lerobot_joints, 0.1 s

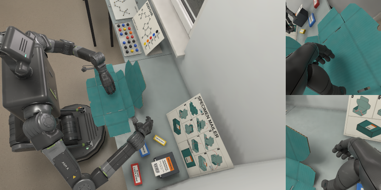R joints 36 61 -38 101 84 -50 34, 491 -243 117, -12 63 -77, 99 4 -12, 70, tips 15 7 124, 21 94 126, 4 89 125, -12 90 122, -27 89 109. L joints 26 32 -40 121 56 -77 -34, 354 61 48, 15 0 -99, -8 100 -1, 74, tips 15 -3 124, 21 -92 125, 4 -91 125, -12 -91 122, -27 -90 109. Torso joints 275. Base. Camera 300 -533 1200, 21 37 -90, 95 -30 10
{"right_j1.pos": 36.5, "right_j2.pos": 60.7, "right_j3.pos": -37.9, "right_j4.pos": 100.7, "right_j5.pos": 84.5, "right_j6.pos": -50.0, "right_j7.pos": 34.3, "right_grip.pos": 73, "right_thumb_x.pos": 15.3, "right_thumb_y.pos": 6.7, "right_thumb_z.pos": 124.4, "right_index_x.pos": 20.6, "right_index_y.pos": 94.0, "right_index_z.pos": 125.6, "right_middle_x.pos": 3.8, "right_middle_y.pos": 88.9, "right_middle_z.pos": 125.2, "right_ring_x.pos": -12.2, "right_ring_y.pos": 89.9, "right_ring_z.pos": 121.7, "right_little_x.pos": -26.7, "right_little_y.pos": 88.6, "right_little_z.pos": 109.3, "left_j1.pos": 25.7, "left_j2.pos": 32.0, "left_j3.pos": -39.6, "left_j4.pos": 121.2, "left_j5.pos": 55.6, "left_j6.pos": -76.6, "left_j7.pos": -33.7, "left_grip.pos": 77, "left_thumb_x.pos": 15.1, "left_thumb_y.pos": -2.7, "left_thumb_z.pos": 124.5, "left_index_x.pos": 20.7, "left_index_y.pos": -91.9, "left_index_z.pos": 125.3, "left_middle_x.pos": 4.2, "left_middle_y.pos": -91.4, "left_middle_z.pos": 125.3, "left_ring_x.pos": -12.5, "left_ring_y.pos": -91.1, "left_ring_z.pos": 121.7, "left_little_x.pos": -26.7, "left_little_y.pos": -89.6, "left_little_z.pos": 108.9, "t1.pos": 275.4, "forward.pos": 0.0, "left.pos": 0.0, "turn_left.pos": 0.0}

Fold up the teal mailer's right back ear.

{"right_j1.pos": 38.4, "right_j2.pos": 61.6, "right_j3.pos": -39.9, "right_j4.pos": 105.7, "right_j5.pos": 72.7, "right_j6.pos": -50.7, "right_j7.pos": 38.4, "right_grip.pos": 68, "right_thumb_x.pos": 15.3, "right_thumb_y.pos": 10.6, "right_thumb_z.pos": 124.4, "right_index_x.pos": 20.6, "right_index_y.pos": 88.7, "right_index_z.pos": 125.6, "right_middle_x.pos": 3.8, "right_middle_y.pos": 86.3, "right_middle_z.pos": 125.2, "right_ring_x.pos": -12.3, "right_ring_y.pos": 87.2, "right_ring_z.pos": 121.7, "right_little_x.pos": -27.6, "right_little_y.pos": 89.5, "right_little_z.pos": 109.2, "left_j1.pos": 26.7, "left_j2.pos": 32.0, "left_j3.pos": -39.0, "left_j4.pos": 120.2, "left_j5.pos": 58.4, "left_j6.pos": -78.5, "left_j7.pos": -32.7, "left_grip.pos": 67, "left_thumb_x.pos": 15.2, "left_thumb_y.pos": -7.4, "left_thumb_z.pos": 124.5, "left_index_x.pos": 20.8, "left_index_y.pos": -89.1, "left_index_z.pos": 125.3, "left_middle_x.pos": 4.1, "left_middle_y.pos": -89.9, "left_middle_z.pos": 125.2, "left_ring_x.pos": -12.5, "left_ring_y.pos": -90.7, "left_ring_z.pos": 121.7, "left_little_x.pos": -27.5, "left_little_y.pos": -92.9, "left_little_z.pos": 107.6, "t1.pos": 275.4, "forward.pos": -0.1, "left.pos": 0.0, "turn_left.pos": 0.0}
